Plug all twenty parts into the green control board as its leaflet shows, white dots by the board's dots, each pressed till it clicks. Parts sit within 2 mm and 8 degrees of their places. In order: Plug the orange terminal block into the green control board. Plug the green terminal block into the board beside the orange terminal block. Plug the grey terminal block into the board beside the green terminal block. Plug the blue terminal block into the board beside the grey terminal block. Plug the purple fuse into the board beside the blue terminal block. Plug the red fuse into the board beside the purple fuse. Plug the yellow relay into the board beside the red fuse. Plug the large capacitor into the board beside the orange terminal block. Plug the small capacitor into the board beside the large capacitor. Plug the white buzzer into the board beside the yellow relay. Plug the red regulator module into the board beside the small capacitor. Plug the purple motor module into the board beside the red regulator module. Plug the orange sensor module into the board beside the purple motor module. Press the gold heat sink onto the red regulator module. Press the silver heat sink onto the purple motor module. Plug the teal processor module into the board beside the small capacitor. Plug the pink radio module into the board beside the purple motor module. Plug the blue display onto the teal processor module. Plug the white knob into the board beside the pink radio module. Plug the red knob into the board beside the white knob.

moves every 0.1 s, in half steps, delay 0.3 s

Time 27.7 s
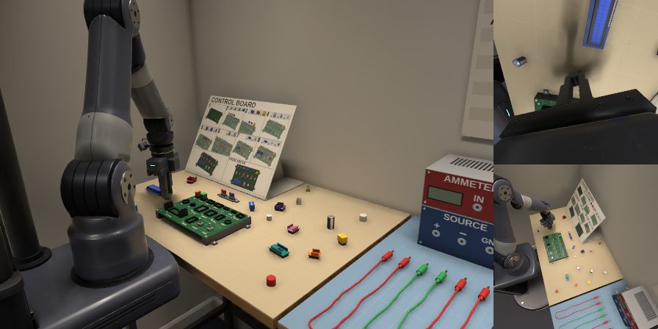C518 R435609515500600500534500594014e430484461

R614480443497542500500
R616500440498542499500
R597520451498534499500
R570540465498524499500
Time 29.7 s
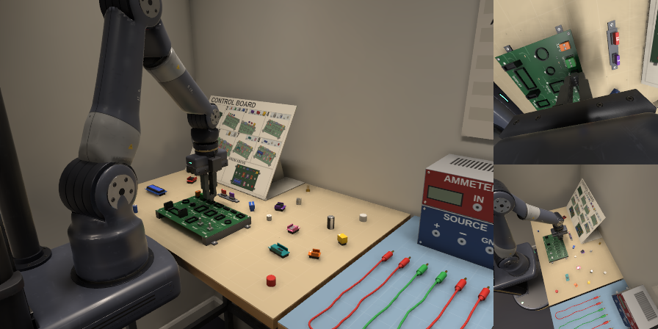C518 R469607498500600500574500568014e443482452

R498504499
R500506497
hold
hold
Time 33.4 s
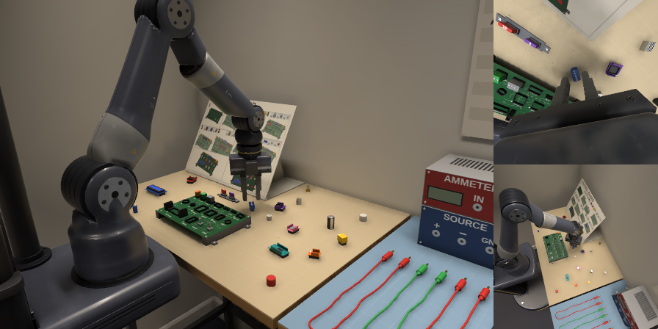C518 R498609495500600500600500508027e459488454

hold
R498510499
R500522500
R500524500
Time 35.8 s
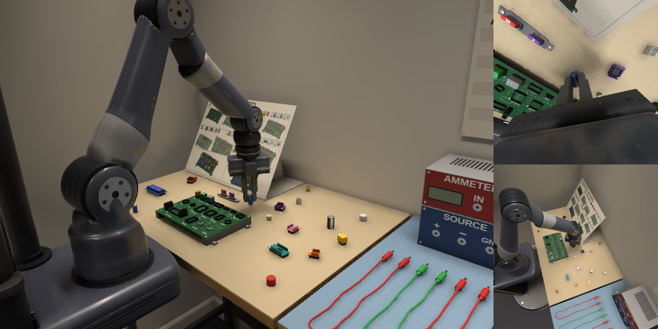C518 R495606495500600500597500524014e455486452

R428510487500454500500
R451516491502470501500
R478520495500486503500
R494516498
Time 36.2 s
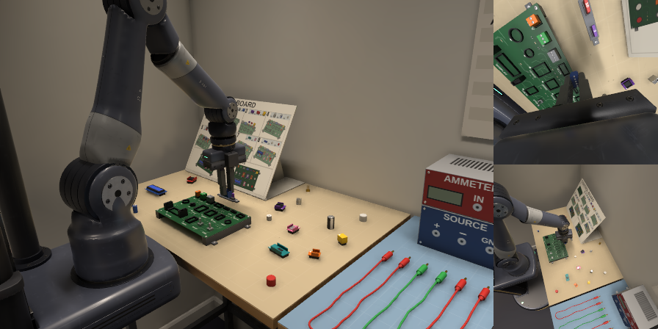C518 R478603492501600500577499564014e445481447

R500508500
hold
hold
hold
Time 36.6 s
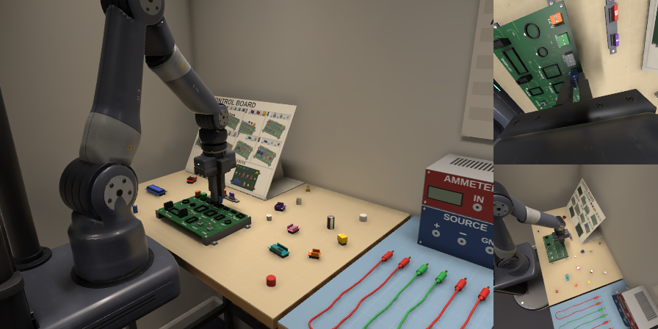C518 R475607492500600500573500568014e445481449

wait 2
R500502500
R500504500
R500506500
R500506497
R500506497
R501504498
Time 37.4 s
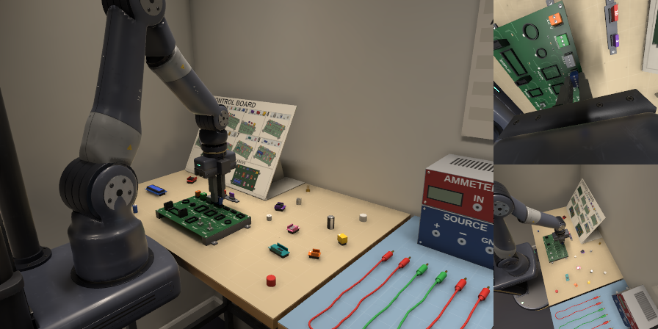C518 R475607492500600500573500568014e446481449

R500504500
R500504500
hold
R498502499
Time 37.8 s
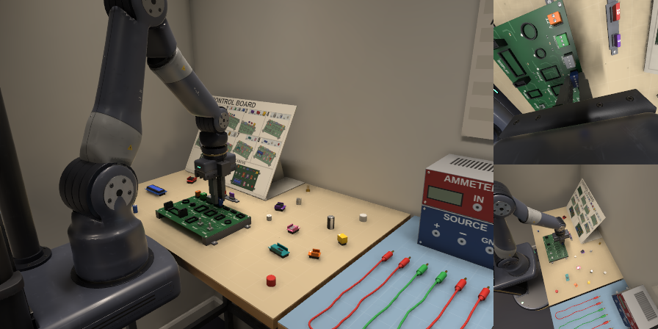C518 R475609492500600500573500568014e446482450

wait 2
R498508499
R500516497
R498522499
R498528499
hold
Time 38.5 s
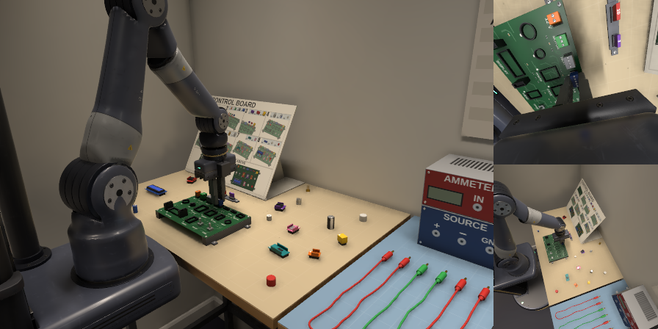C518 R475609492500600500573500568014e447482450

R498524499
R498514499
R498502499
R498500499
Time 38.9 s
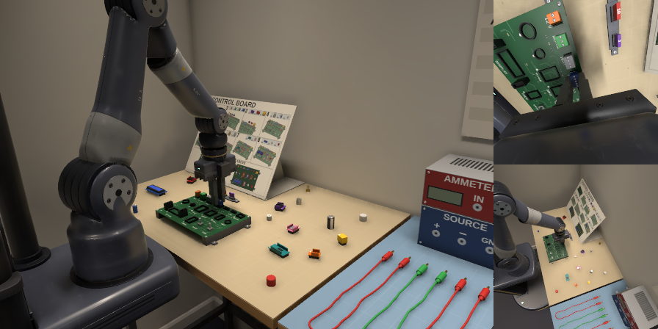C518 R475609492500600500573500568014e447482451

hold
hold
hold
hold
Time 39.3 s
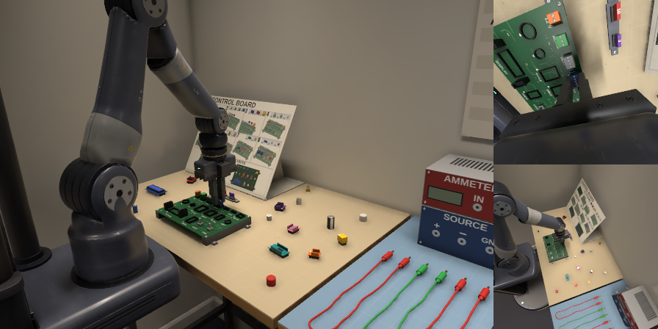C518 R475609492500600500573500568014e446482450

R498500499500500500510
hold
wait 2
R501490498
R501472498
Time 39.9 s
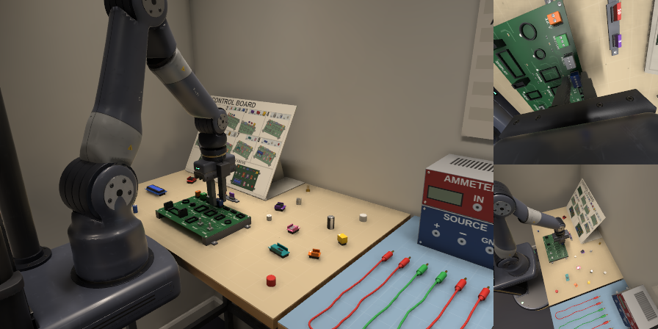C518 R475609492500600500573500568024e446482450

R509462518
R521466551
R530480577
R534496585
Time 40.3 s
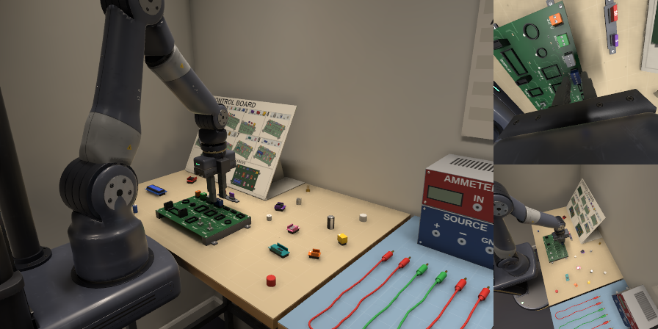C518 R476604493500600500573500568024e445481448

R531512572
R521526551
R513530529
R505524509
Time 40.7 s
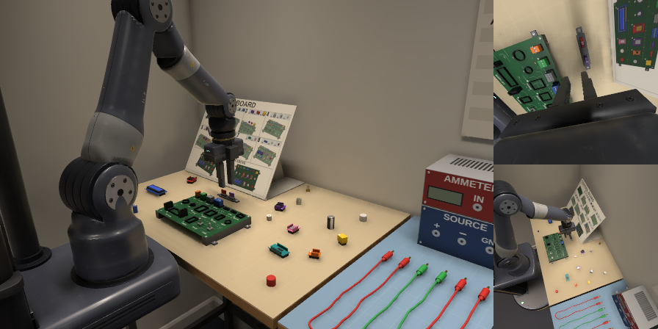C518 R482603510500600500573500568024e449486458

R502514501
hold
hold
hold
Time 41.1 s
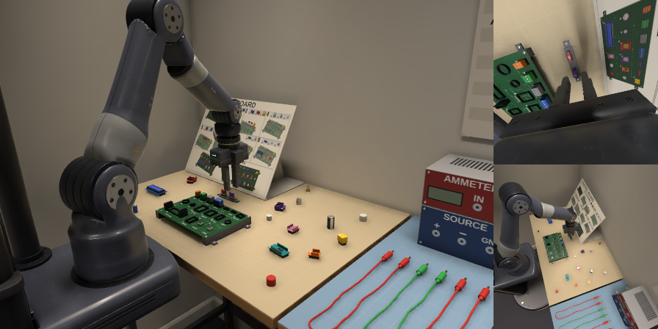C518 R484608514500600500573500568024e452489463

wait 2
R500512497
R498524496
R500526497
R500520497
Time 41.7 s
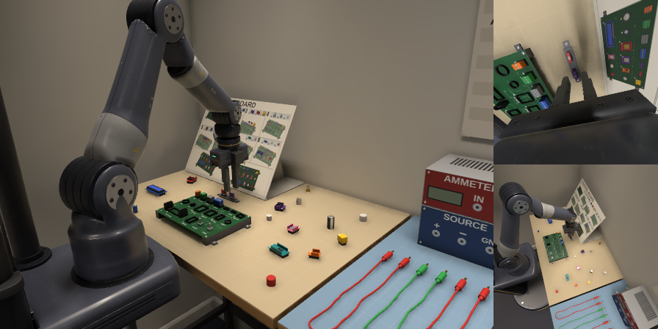C518 R484609514500600500573500568024e452490463

hold
R500502497
hold
hold
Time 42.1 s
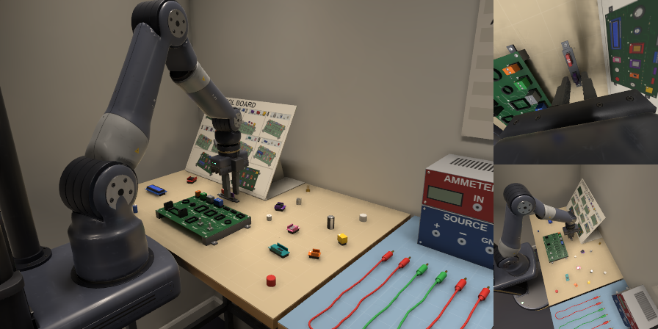C518 R484614514500600500573500568024e454492465

hold
R498500499500500500476
hold
R501498498
R501498498
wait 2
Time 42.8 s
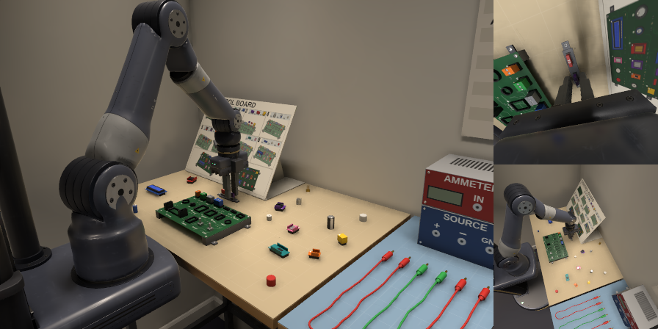C518 R484614514500600500573500568008e454492465

R500492497
R500478497
R499454492
R497430482
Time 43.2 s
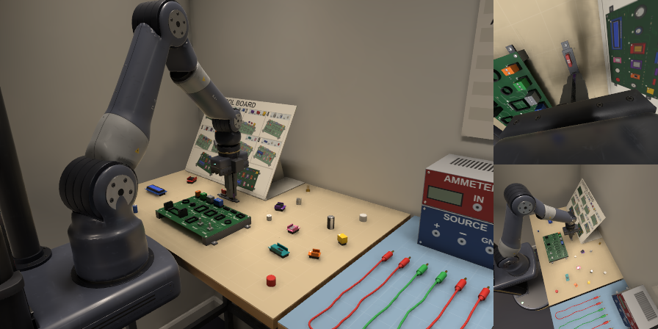C518 R484613514500600500573500568004e454491465

R496426455
R492446418
R490474399
R490500396
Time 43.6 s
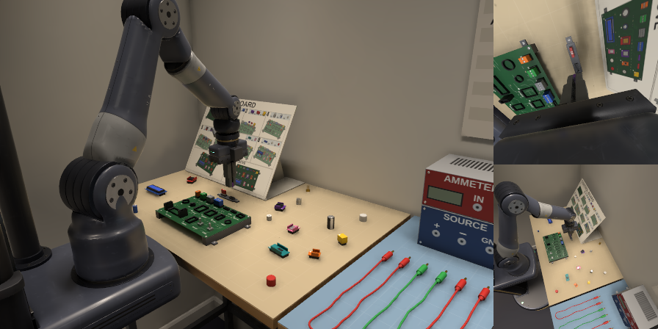C518 R483601509500600500573500568004e449485456

R492522416
R495540447
R498542475
R499532492
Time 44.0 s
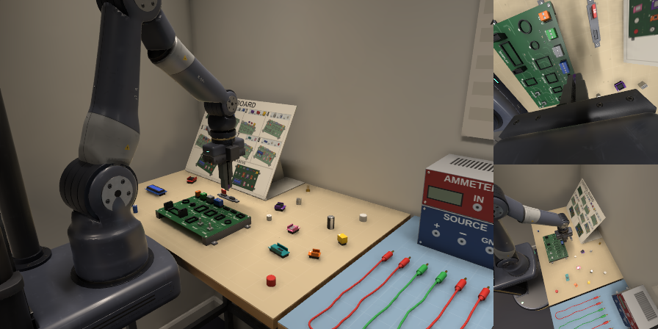C518 R481600489500600501573499568004e444479443

R500518497
hold
hold
hold
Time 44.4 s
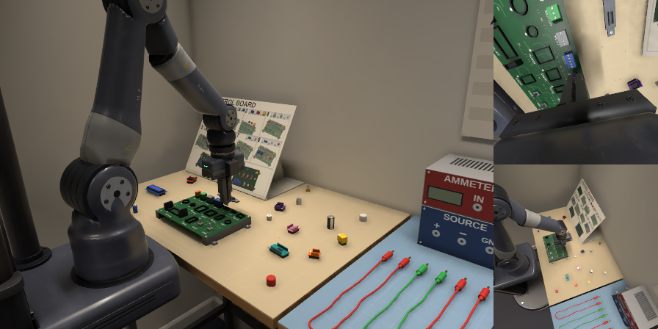C518 R481607486500600500573500568004e447481446

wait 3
R501502498
R501504498
R500506500
R498506499
R500506497
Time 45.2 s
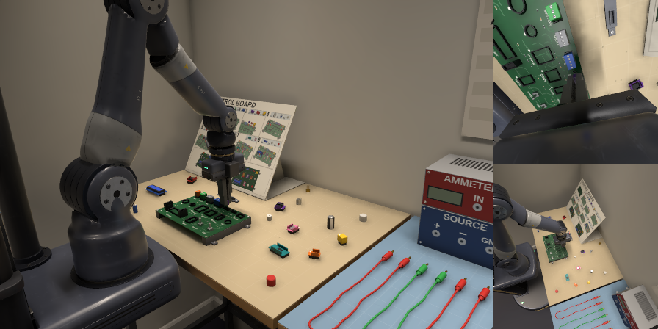C518 R481607486500600500573500568004e448481446

R501506498
hold
R500502500
hold
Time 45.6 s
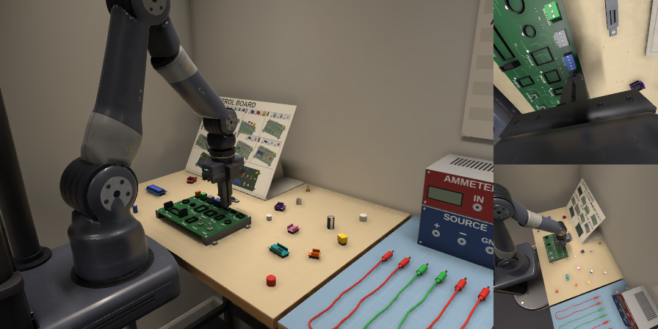C518 R481609486500600500573500568004e449482447

hold
R500506497
R500514497
R500520497
R498526499
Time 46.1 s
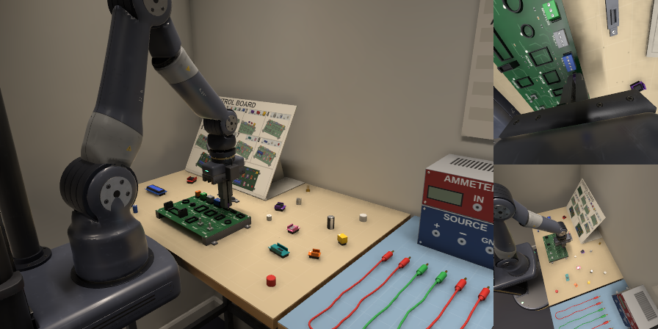C518 R481609486500600500573500568004e449482447

hold
hold
R501512498
R500502497
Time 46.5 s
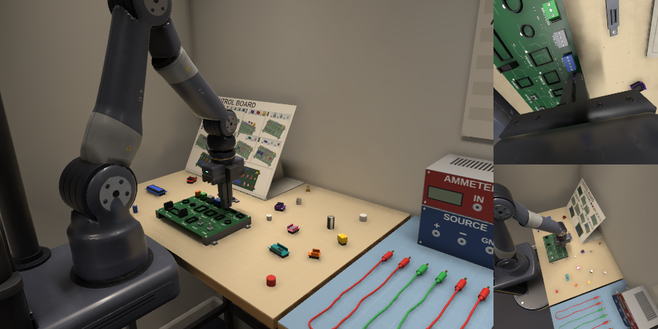C518 R481609486501600500573499568004e449482448

R500498497
hold
hold
hold
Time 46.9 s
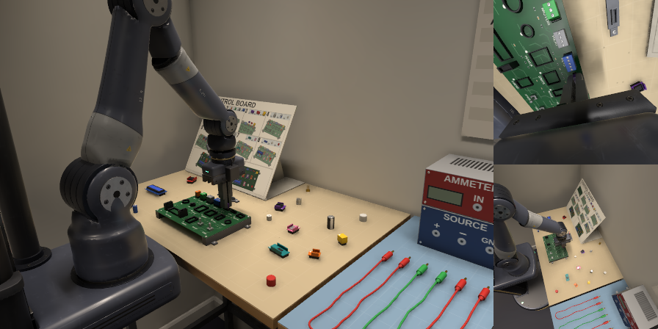C518 R481609486500600500573500568004e449482447

hold
R500498500500500500513
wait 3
R500490497
R500470497
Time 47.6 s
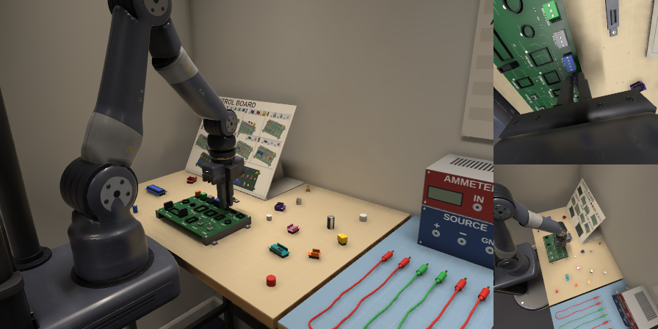C518 R481609486500600500573500568017e449482447

R498462519
R494466555
R491478586
R490490603
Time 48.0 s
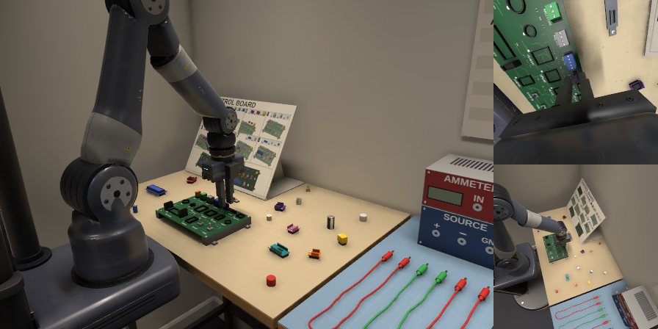C518 R481605486500600500573500568017e446480445

R489500605
R489508595
R492516576
R494526552
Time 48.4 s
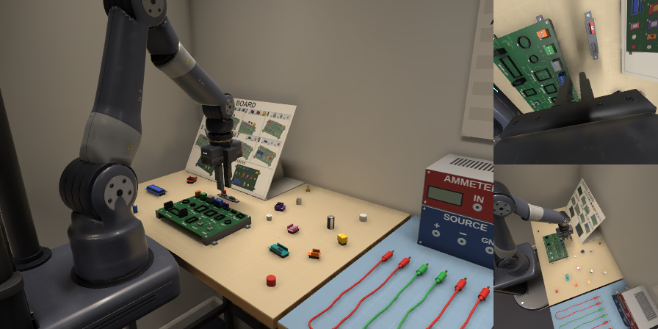C518 R479601505500600500573500568017e447484455

R496528530
R501522511
R502514501
R500506497
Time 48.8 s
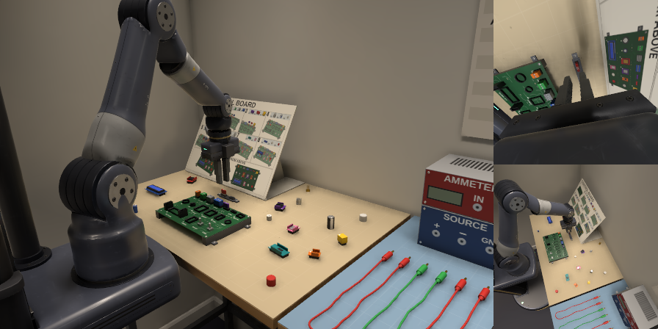C518 R477606520500600500573500568017e449490465

hold
hold
hold
hold
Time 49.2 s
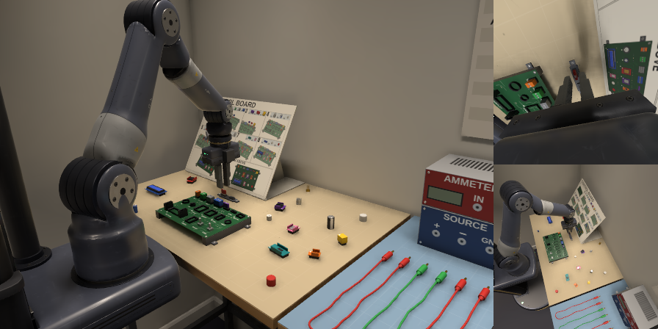C518 R477609521500600500573500568017e449491466

R500510497
R500522497
R500526497
R500520497
R501510498
